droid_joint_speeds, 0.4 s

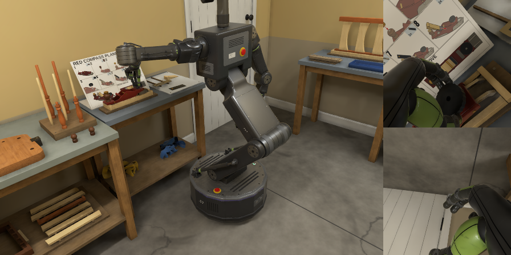R joints -11 26 -69 50 -68 -64 -11, 181 -361 435, 81 -59 4, 15 13 -98, 70, tips 15 5 124, 24 89 125, 6 90 126, -10 40 66, -22 39 60. L joints 117 76 -128 121 63 -49 46, 447 312 867, -1 1 -100, -99 17 2, 47, tips 15 -16 124, 24 -78 125, 6 -79 126, -10 -43 56, -22 -42 51. Torso joints 342. Base. Camera -1034 1173 1443, 67 -57 -48, -68 -73 -7

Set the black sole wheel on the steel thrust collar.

[0.00, 0.00, 0.00, 0.00, 0.00, 0.00, 0.00, 0.28, 0.000, 0.000, 0.000, 0.000, 0.000, 0.000, 0.000, 0.000, 0.000, 0.000, 0.000, 0.000, 0.000, 0.000, 0.000, -0.24, -0.08, 0.23, -0.68, 2.05, 0.06, -3.20, 0.67, 0.000, 0.000, 0.000, 0.000, 0.000, 0.000, 0.000, 0.000, 0.000, 0.000, 0.000, 0.000, 0.000, 0.000, 0.000, 0.000, 0.000, 0.000, 0.000]
